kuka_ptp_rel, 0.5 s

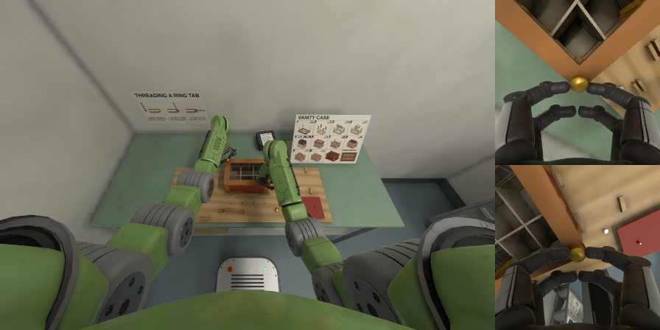R joints -13 -2 39 67 131 136 -103, 486 -98 133, -7 2 -100, -43 -90 1, 18, tips 18 -16 129, 18 17 130, -18 8 126, -18 -8 126. L joints -9 41 7 44 142 107 108, 655 126 131, 5 5 -100, -69 72 0, 20, tips 19 18 130, 18 -18 131, -18 -9 126, -18 9 126. Torso joints 842. Base. Head 0 56. Camera 108 0 877, 56 0 -83, 0 -100 0

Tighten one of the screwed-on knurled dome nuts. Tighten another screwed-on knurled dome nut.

R: PTP_REL {A1 -0.14, A2 1.95, A3 -4.93, A4 4.27, A5 1.58, A6 -1.02, A7 30.88}
R: GRIP(1.8)
R: SET_thumb({thumb_x 0.0, thumb_y -0.6, thumb_z 1.0})
R: SET_index({index_x 0.0, index_y 1.4, index_z 0.7})
R: SET_middle({middle_x 0.0, middle_y 3.0, middle_z 1.4})
R: SET_ring({ring_x 0.0, ring_y -3.0, ring_z 1.4})
L: PTP_REL {A1 0.03, A2 -0.66, A3 1.65, A4 -0.81, A5 2.63, A6 -2.28, A7 -28.55}
L: GRIP(9.7)
L: SET_thumb({thumb_x 0.0, thumb_y 0.8, thumb_z 3.4})
L: SET_index({index_x 0.0, index_y -7.5, index_z 5.8})
L: SET_middle({middle_x 0.0, middle_y -7.0, middle_z 5.2})
L: SET_ring({ring_x 0.0, ring_y 7.0, ring_z 5.6})
SET_base({forward 0.3, left 0.0, turn_left -0.03})
